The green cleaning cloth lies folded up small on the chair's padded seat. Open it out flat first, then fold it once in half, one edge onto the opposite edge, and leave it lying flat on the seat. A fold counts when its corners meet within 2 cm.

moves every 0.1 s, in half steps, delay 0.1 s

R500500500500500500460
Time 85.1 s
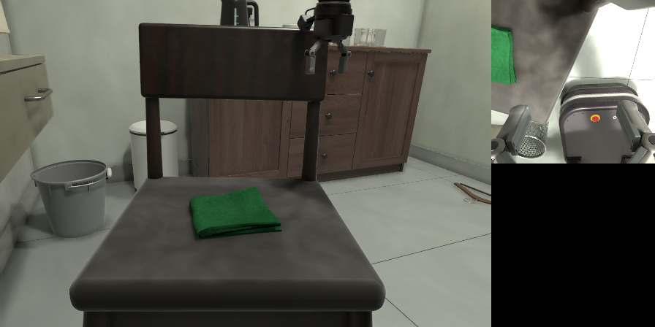C518 R540511421500600500589500546070e555462401

R490500488500504500500
R478500467500508500500
R463500444500512500500
R449500425500518500500
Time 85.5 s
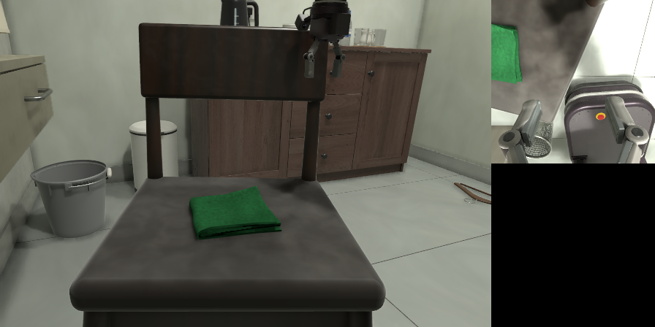C518 R536511416500600500591500542048e553462398

R443500417500520500500
R445500418500520500500
R453500430501518502500
R464500448499512502500
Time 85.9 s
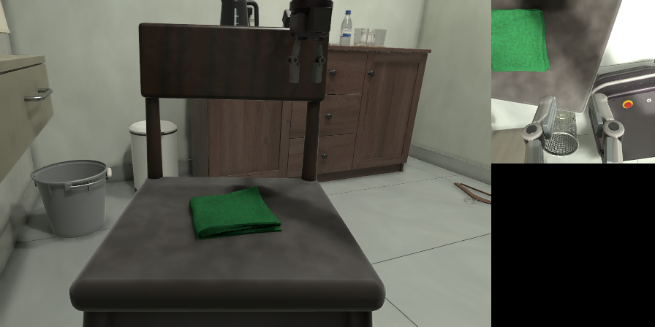C518 R524511398501600500596499528030e544462383

R478500467498508501500
hold
hold
hold
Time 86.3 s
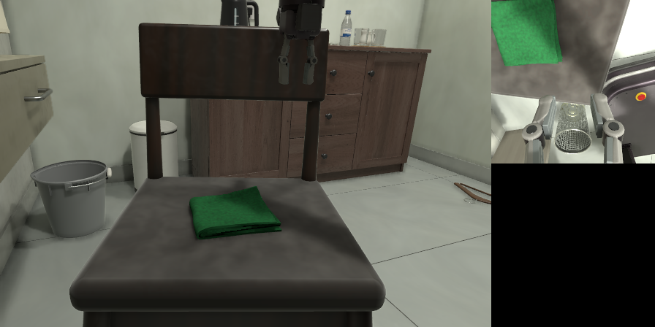C518 R520511393500600500597500523030e540462377

R500504500
R500512500e500512500
R500524500e500524500
R500536500e500536500
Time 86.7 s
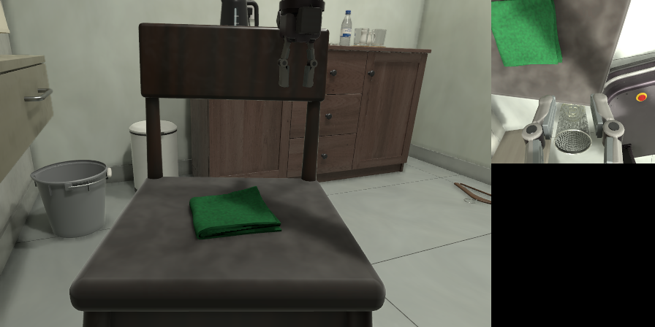C518 R520513393500600500597500523030e540464377

R500548500e500542500
R500556500e500544500
R500556500e500544500
R500556500e500542500
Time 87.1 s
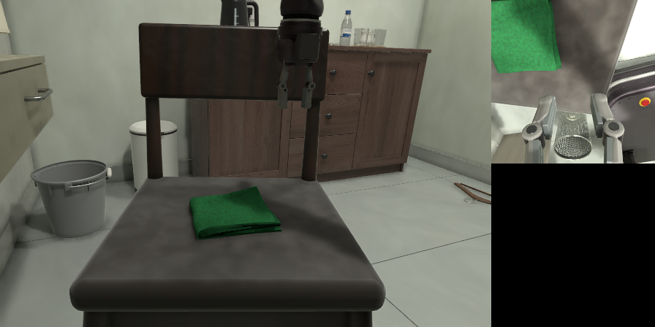C518 R520523393500600500597500523030e540472377

R500556500e500542500
R500558500e500544500
R500556500e500542500
R500556500e500544500
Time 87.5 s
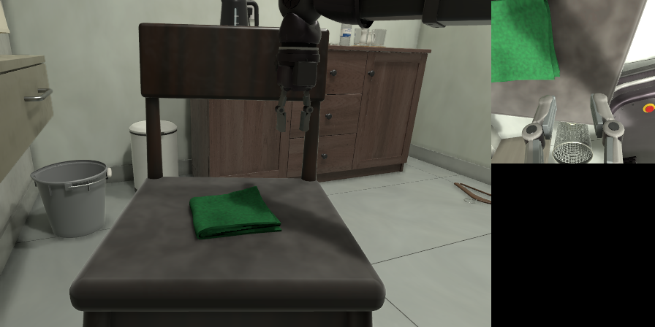C518 R520534393500600500597500523030e540485377

R500558500e500544500
R500556500e500544500
R500556500e500542500
R500556500e500544500
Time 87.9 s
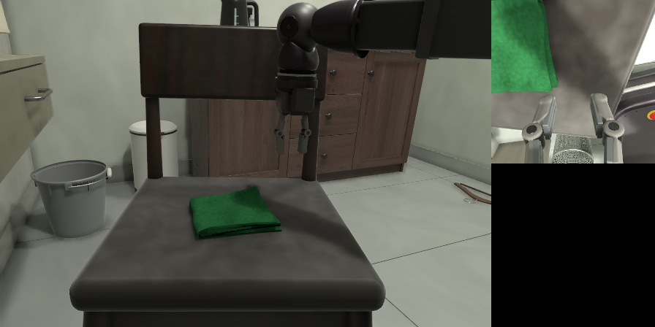C518 R520544393500600500597500523030e540495377

R500554500e500544500
R500546500e500544500
R500532500e500532500
hold
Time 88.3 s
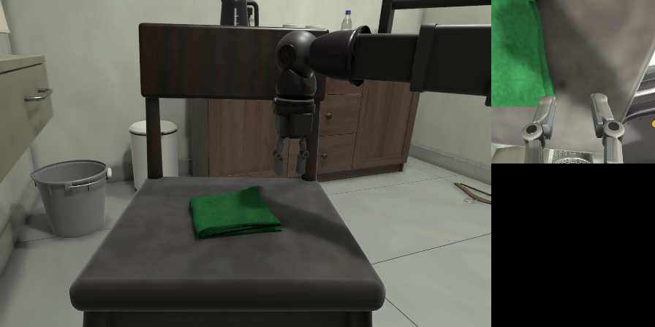C518 R520552393500600500597500523030e540502377

hold
hold
hold
R495500506498500513500
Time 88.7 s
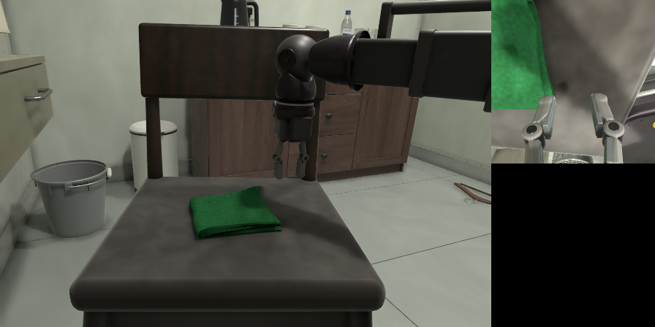C518 R521553393500600500597500523030e540504377

R488498510494500529500
R485490513490500545500
R482478516486500554500
R482466516485500556500
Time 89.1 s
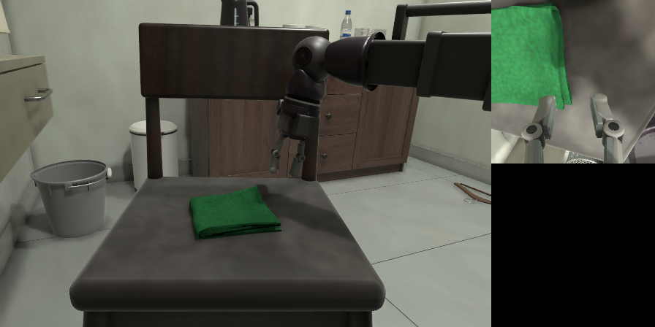C518 R518551395475597494594526523030e547504380

R482460516488500553500
R485462515490500545500
R488468510493500533500
R493482506497500518500
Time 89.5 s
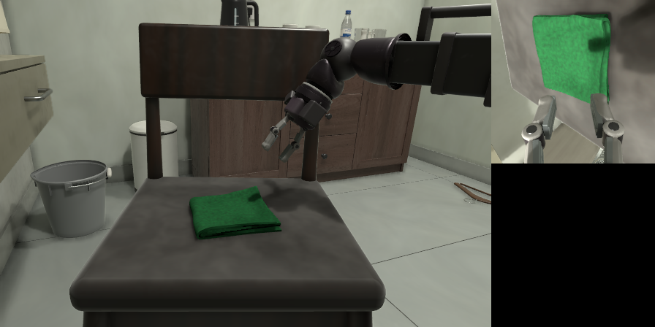C518 R514543398441579486577561519030e560504386

hold
hold
hold
R500504500
R500514500e502516499
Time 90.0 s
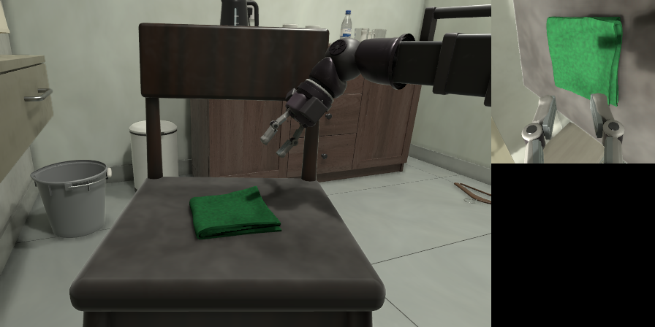C518 R514542398439578485576563518030e560504387

R500530500e500530500
R500544500e498540501
R500556500e496544499
R500556500e496544499
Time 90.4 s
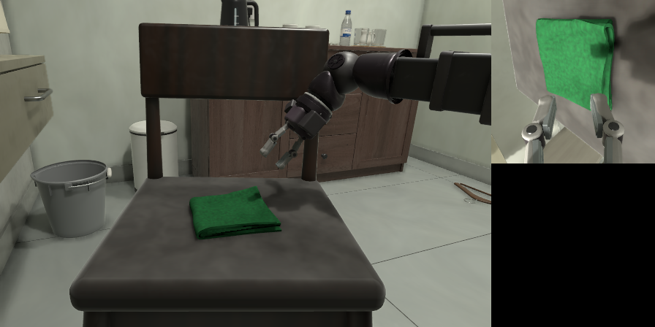C518 R514549398439578486576562518030e560510386

R500552500e498544501
R500550500499500504500e500542500
R500552500e500542500
R500552500e500542500
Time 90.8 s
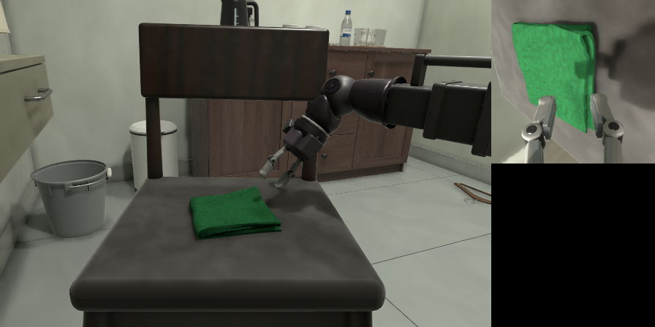C518 R514561398440579486577561519030e560522386

R500546500e502544501
R500532500e504538501
R500514500e502518501
hold
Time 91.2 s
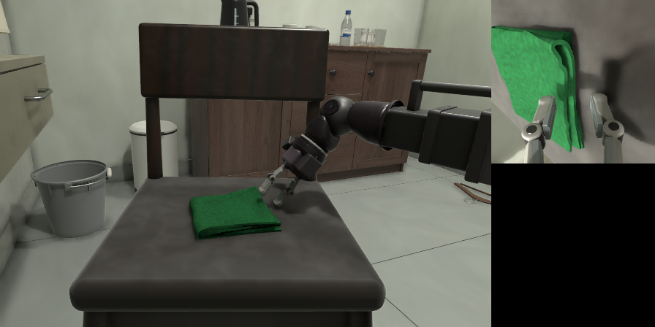C518 R514568398439578485575563518030e560530386

hold
hold
hold
R500502500
R500504500
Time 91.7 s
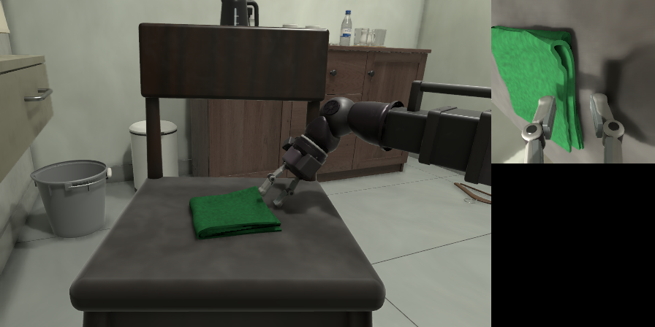C518 R514567398439578485576563518030e560529386

hold
hold
hold
R489500497500500500504
R479500492500498500500
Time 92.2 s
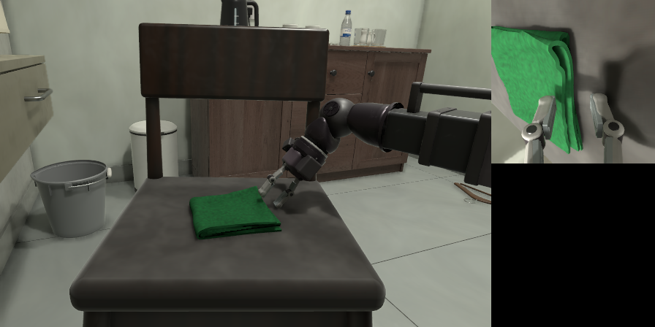C518 R514568398439578485576563518030e560530386

R474500491
R477500492
R486500496
hold
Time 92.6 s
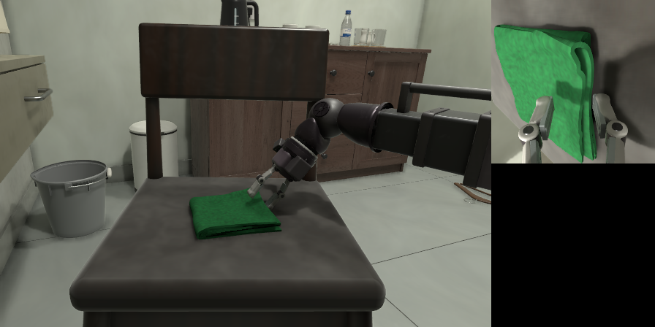C518 R508568396439578485575563519034e556530385

hold
R500500500498500501466
hold
hold
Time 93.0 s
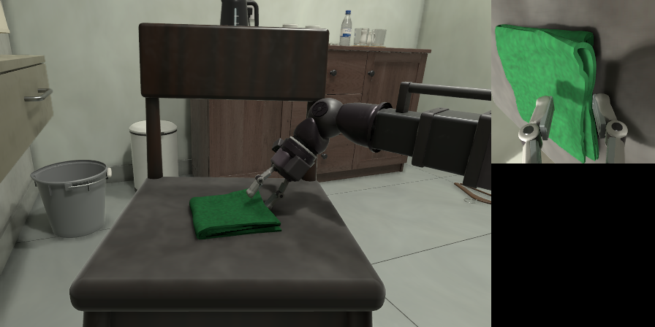C518 R508568396439578484575563519031e555530386

hold
hold
hold
hold
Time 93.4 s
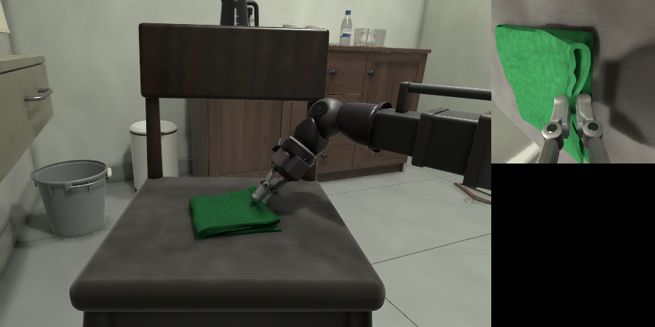C518 R508568396439578484575563519004e555530386

hold
R500500500
R500490500e500492500
R500474500e500476500
R500460500e502462499
R500454500e502456499
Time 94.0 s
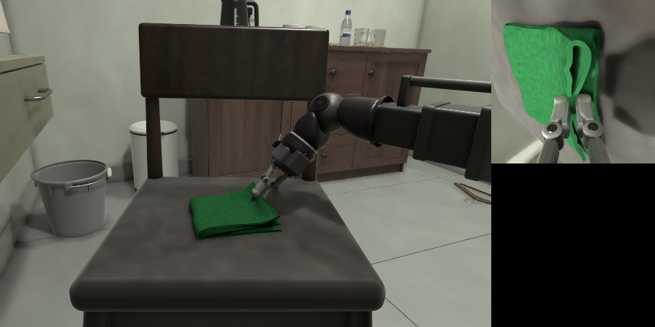C518 R508564396439578484575563519004e555528386

R500458500e500458500
R500470500e500470500
hold
hold
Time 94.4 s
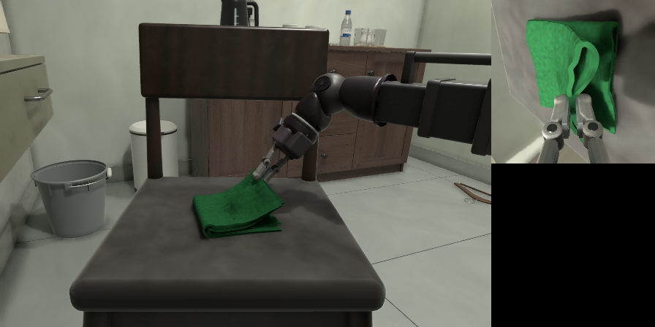C518 R508556396439578484575563519004e555519386

hold
hold
R476496495499500504500
R451490489498500509500
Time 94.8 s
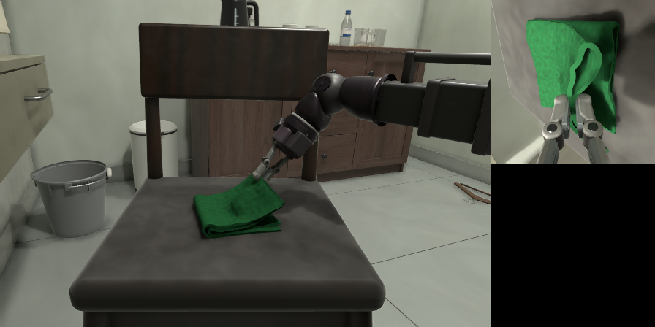C518 R508557396439577484575563519004e555519386

R431486485498500513500
R424482482498500515500
R419482480498500515500
R417482480498502513500
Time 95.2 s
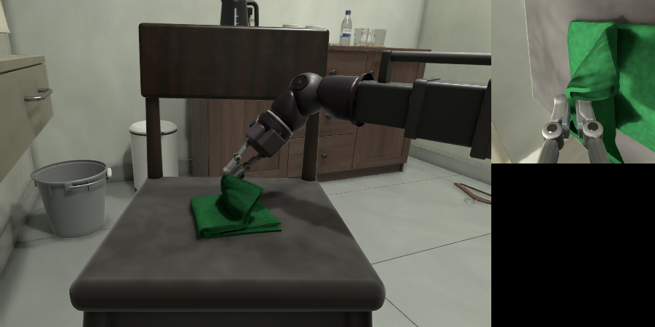C518 R490553392431570483568571518004e542519383

R417488480496502509500
R417494480
R417500480500500500500
R420504482501500498500
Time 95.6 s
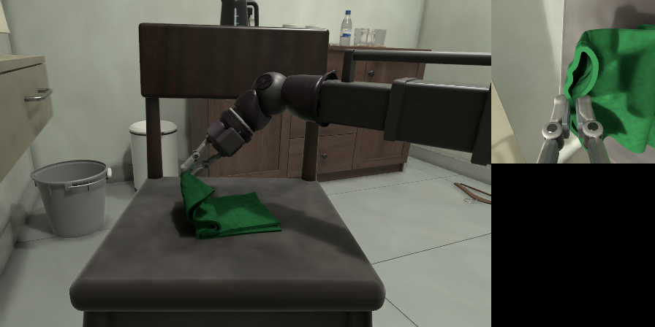C518 R474552388428568483566574516004e531519381

R422514481503500489500
R427528484506500477500
R437542485508500464500
R449548488509500454500
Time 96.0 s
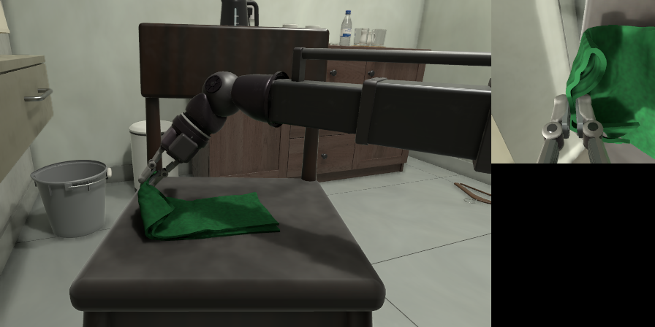C518 R457556384437577485574564519004e512519378

R464546492512500447500
R478538496514500446500
R485530498514500446500
R487522498512500447500
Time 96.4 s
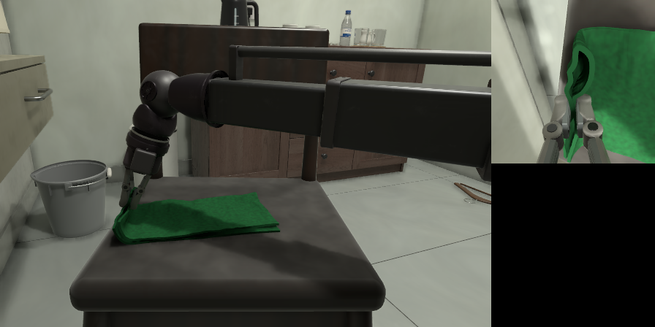C518 R450565382471596493593529523004e489519374

R489512497512500449500
R491504496513500451500
R491496496511500457500
R493492498507500467500
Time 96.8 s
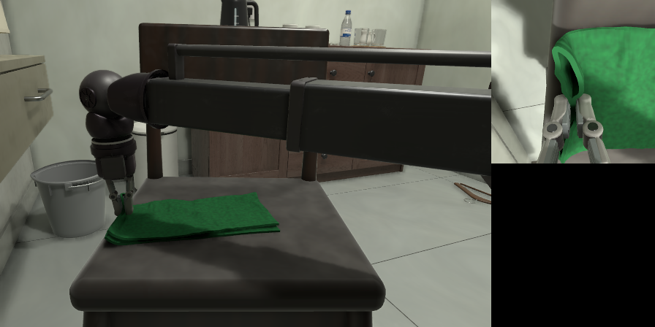C518 R448568382509600503597491524004e469519371

R496494499503500482500
hold
hold
R500500500500500500500
R500500500500500500540
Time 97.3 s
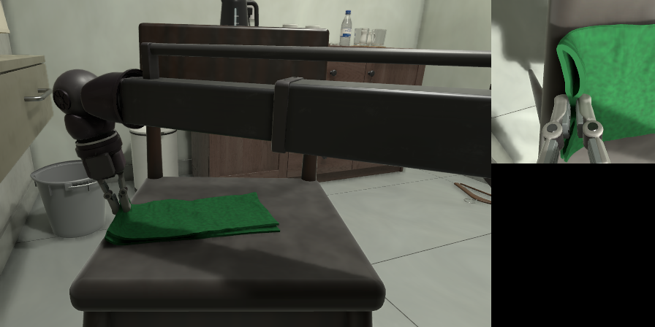C518 R447567382520598505595479523004e460519369

R500500500500500500540
R500500500500500500540
R500500500500500500540
R500500500500500500540
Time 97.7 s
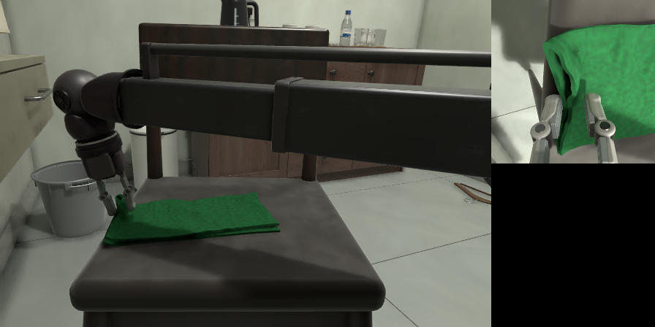C518 R447567382520598505595479523032e460519369

R500500500500500500538
hold
hold
hold
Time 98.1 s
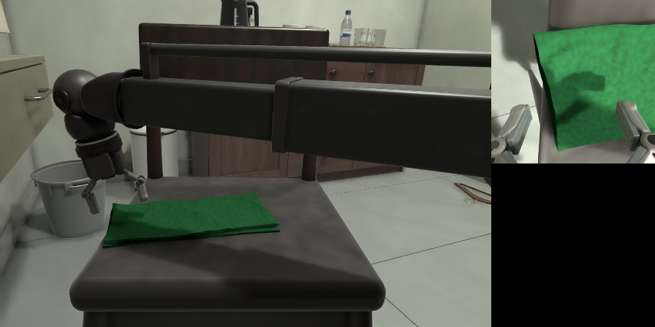C518 R447567382520598505595479523070e460519369

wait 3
R500500500502500499500
R500498500512498497500
R499494498524498495500
R499488496536496496500
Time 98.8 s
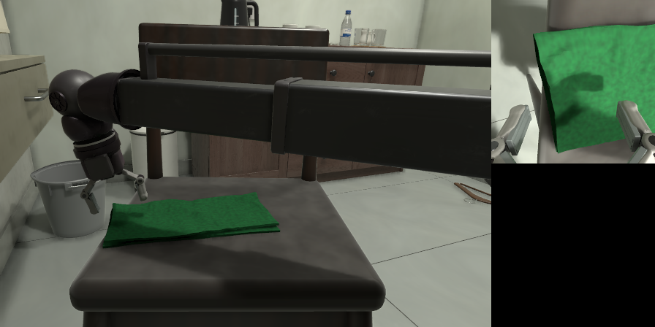C518 R447566381521597511595477523070e460519367

R503480495546494493500
R520474498540484488500
R540474501531474485500
R564482506511462480500
